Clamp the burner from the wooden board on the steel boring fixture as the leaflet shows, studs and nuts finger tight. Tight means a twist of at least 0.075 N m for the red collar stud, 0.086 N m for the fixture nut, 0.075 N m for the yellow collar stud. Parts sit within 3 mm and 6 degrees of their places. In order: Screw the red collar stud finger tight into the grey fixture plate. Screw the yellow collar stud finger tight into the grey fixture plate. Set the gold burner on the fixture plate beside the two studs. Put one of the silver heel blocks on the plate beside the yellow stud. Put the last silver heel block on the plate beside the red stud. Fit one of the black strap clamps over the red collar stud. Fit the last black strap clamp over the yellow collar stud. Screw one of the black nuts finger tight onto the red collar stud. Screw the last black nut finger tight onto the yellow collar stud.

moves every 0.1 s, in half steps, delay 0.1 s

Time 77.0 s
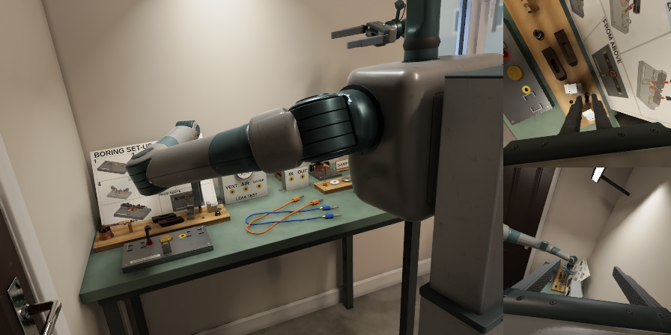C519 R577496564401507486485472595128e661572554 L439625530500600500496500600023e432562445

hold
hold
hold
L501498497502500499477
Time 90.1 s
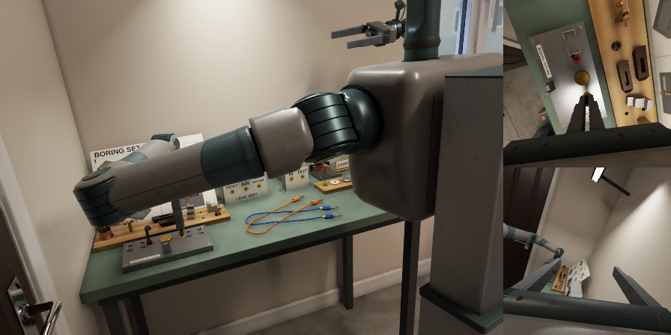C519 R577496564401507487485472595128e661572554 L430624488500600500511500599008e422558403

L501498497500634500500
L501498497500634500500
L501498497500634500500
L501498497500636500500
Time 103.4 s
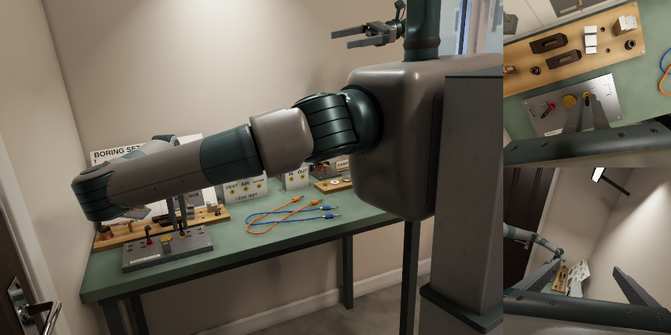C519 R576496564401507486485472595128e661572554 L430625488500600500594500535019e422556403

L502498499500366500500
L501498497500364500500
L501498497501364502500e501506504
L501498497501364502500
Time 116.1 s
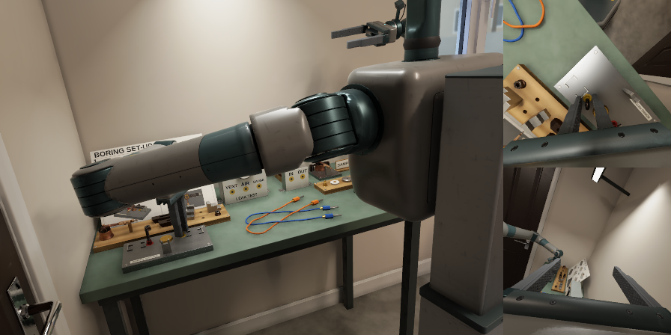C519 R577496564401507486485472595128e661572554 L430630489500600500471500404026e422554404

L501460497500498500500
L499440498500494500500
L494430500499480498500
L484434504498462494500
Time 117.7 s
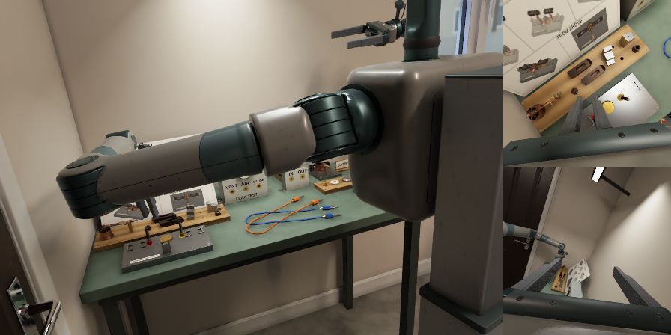C519 R576496564401507486485472595128e661572554 L403615498500595530600500499022e421550394

L425494515522376509500
L425494511519378512500
L426494508516378515500e499516554
L425494504515376518500e500522579
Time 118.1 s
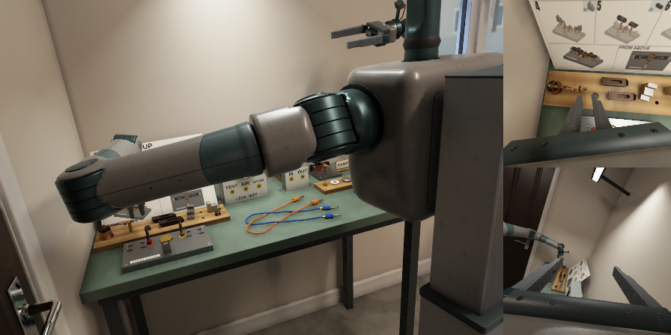C519 R576496564401507486485472595128e661572554 L390615501474591531577500564022e421552396

L424494503512374521500e503526606
L427496499508374522500e509530627
L437498496504382522500
L447502494501396519500
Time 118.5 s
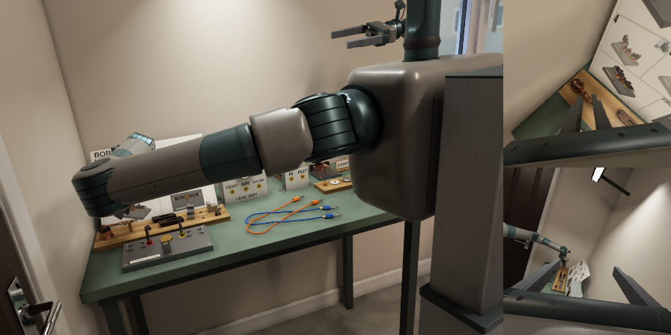C519 R576496564401507487485472595128e661572554 L377615502449586509516500599022e423556414

L464500494497422516500
L481498494497450510500
L493498494498474505500
hold
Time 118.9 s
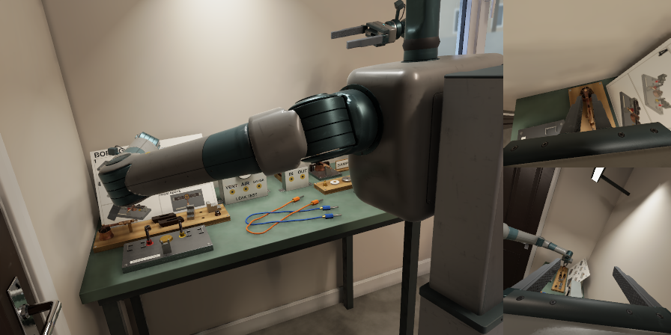C519 R576496564401507487485472595128e661572554 L371615501444581485474500596022e426558428

hold
hold
hold
L502508499
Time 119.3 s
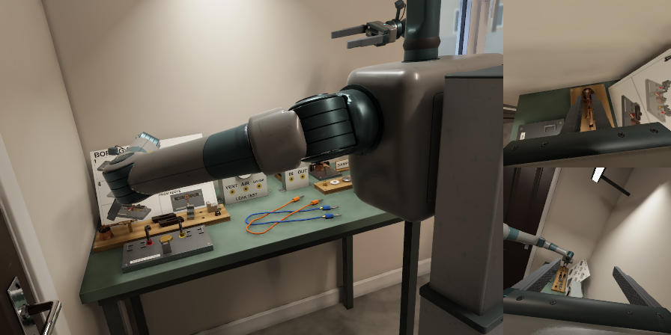C519 R577496564401507487485472595128e661572554 L371615501444581483471500596022e426559428

L502518499
L502528499
L502532499
L502530499
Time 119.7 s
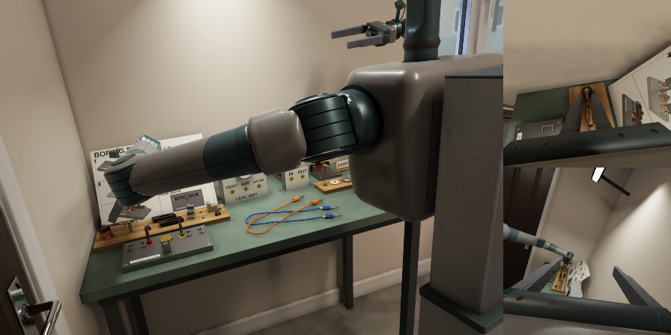C519 R577496564401507486485472595128e661572554 L371619501444581483471500596022e426560429

L501524497
L501516497
L501510497
hold
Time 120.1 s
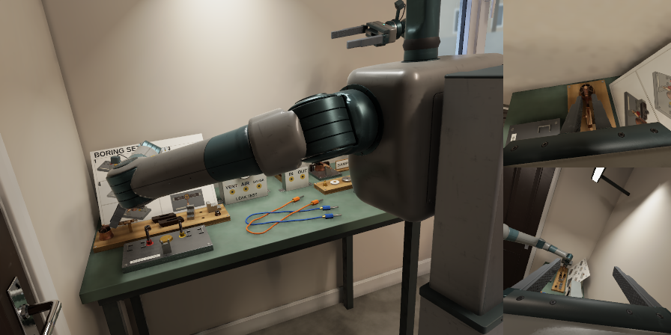C519 R577496564401507486485472595128e661572554 L371623501444581483471500596022e427562429

hold
hold
L502498499500500500478
hold
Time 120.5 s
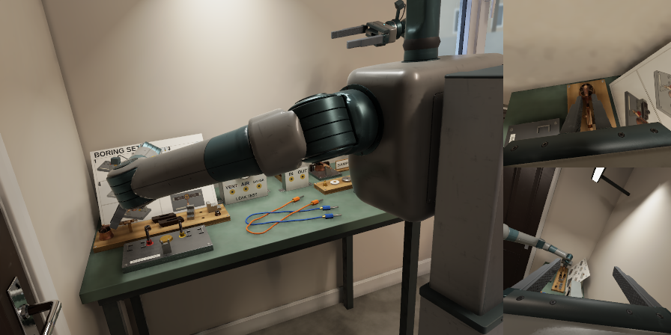C519 R577496564401507486485472595128e661572554 L371623501444581483471500596007e427562429

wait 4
L502496499
L502490499
L501484497
L501474497
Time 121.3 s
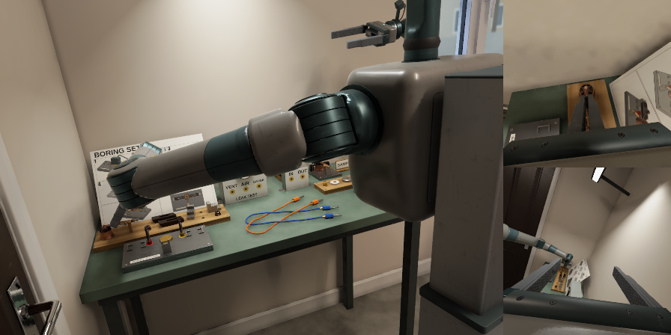C519 R576496564401507486485472595128e661572554 L371623501444581483471500596007e427562429

L501466497
L501460497
L501462497
L501466497
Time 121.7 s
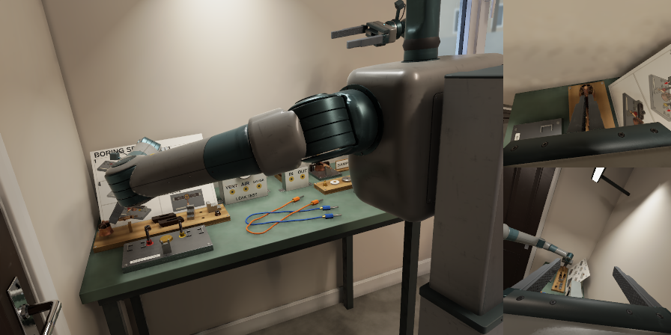C519 R576496564401507486485472595128e661572554 L371618501444581483471500596007e426559429

hold
L502486499
hold
hold
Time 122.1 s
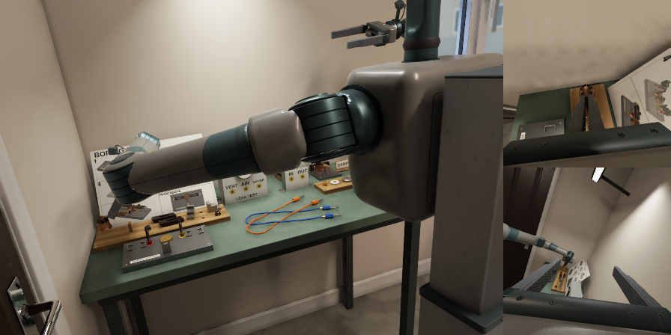C519 R576496564401507486485472595128e661572554 L371615501444581483471500596007e426558429

hold
L507490495500506500500
L516482492500516500500
L538468482500538500500
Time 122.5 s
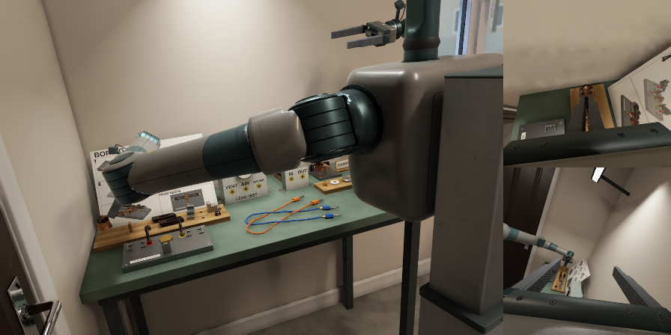C519 R576496564401507486485472595128e661572554 L372614501443581485474500597007e425558427

L562454471500560500500
L585450458500582500500
L605454448500598500500
L622468444499612498500
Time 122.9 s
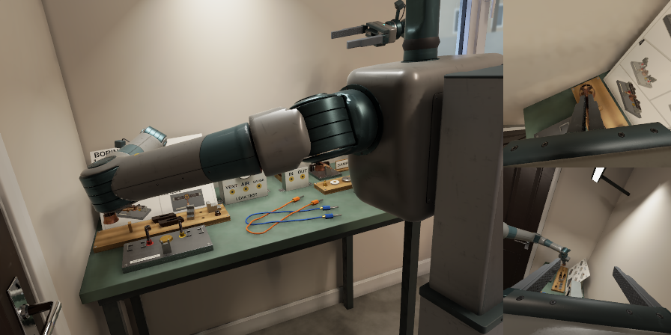C519 R577496564401507486485472595128e661572554 L383607495441580509515500599007e422553404

L638482440499622498500
L645494437499626498500
L648500434499626498500
L633512440499612498500
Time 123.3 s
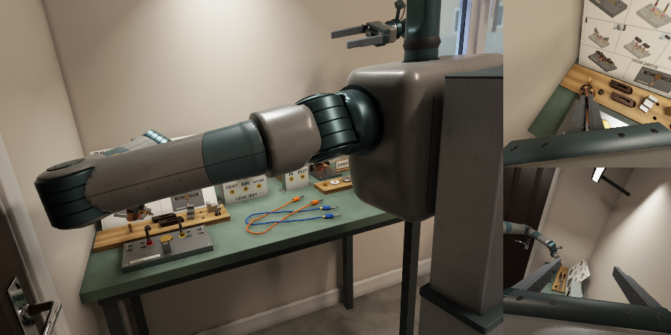C519 R576496563401507486485472595128e661572554 L405605485460581544575501566007e425543371

L606530452499588498500
L571552467500558500500
L539566483502532499500
L518564491
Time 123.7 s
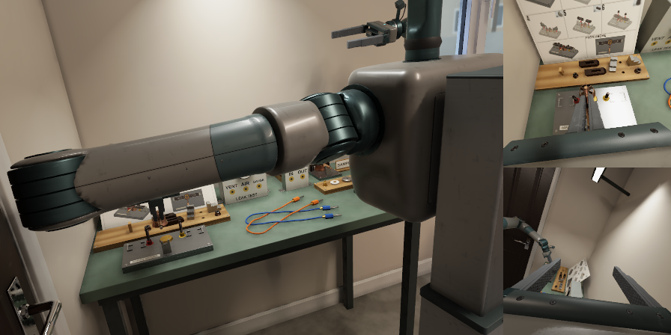C519 R577496564401507486485472595128e661572554 L419612478481581556595500531007e429537358

L505546496
L503524497500502500500
hold
L502500499
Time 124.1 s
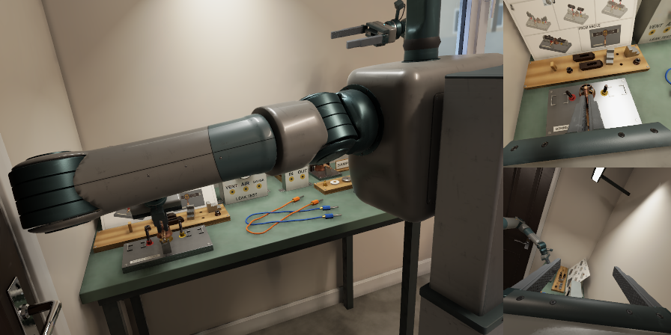C519 R576496564401507486485472595128e661572554 L420618478483581556596500529007e429538359

hold
hold
L502506499
L504514499
L504520499
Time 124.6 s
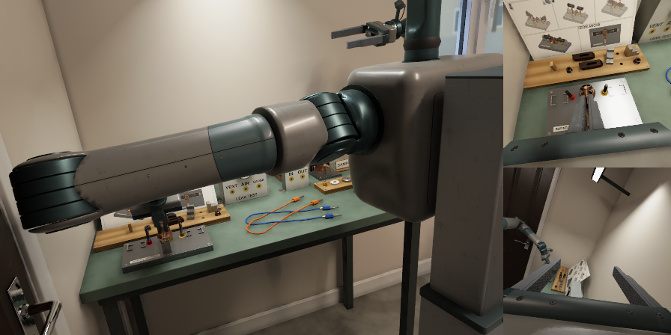C519 R576496564401507486485472595128e661572554 L420620478483581556596500529007e429538359

L504520499
L502516499
L502510499
L502504499
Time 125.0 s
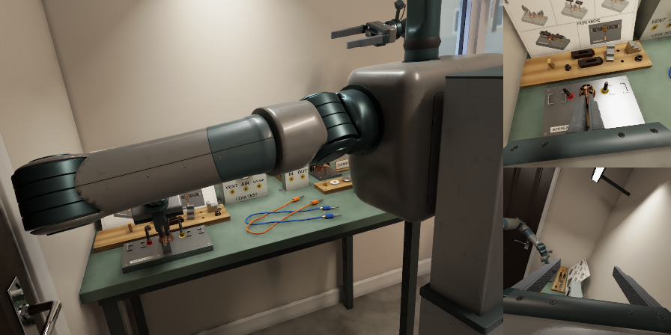C519 R576496564401507486485472595128e661572554 L420623478483581556596500529007e429539360

hold
hold
hold
L502502499499500498511
hold
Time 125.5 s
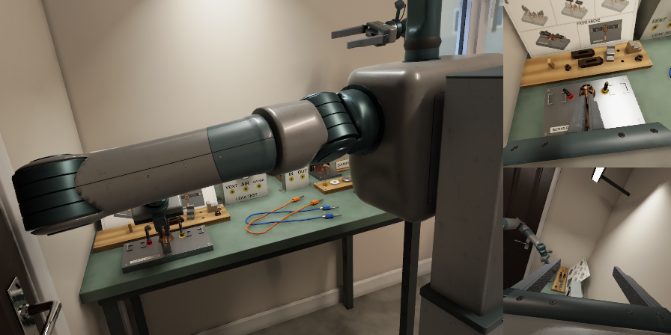C519 R576496564401507486485472595128e661572554 L420623478483581556596500529018e428540360

L502500499
hold
hold
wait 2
L502492499
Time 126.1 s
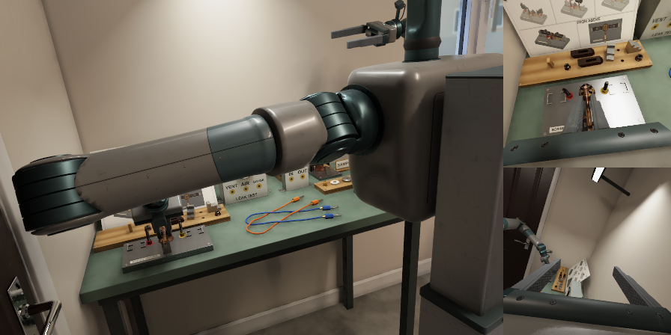C519 R576496564401507486485472595128e661572554 L420623478483581556596499529018e428540360

L502484499
L502466499
L504450500498502501500
L512444515494512500500
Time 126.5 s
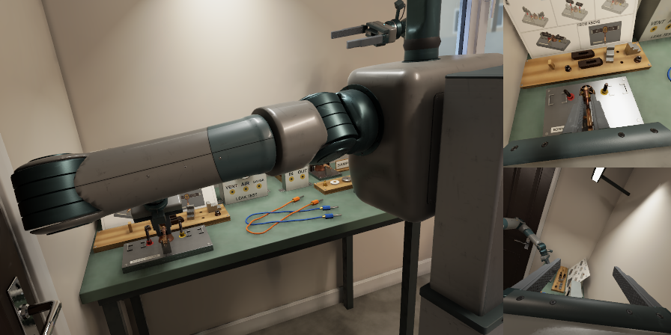C519 R576496564401507486485472595128e661572554 L420619478483581556596500529018e429538359

L523448534489526498500
L543468563480550497500e469530578
L559484589471572498515e459548626
L572496608464590501500e455558677
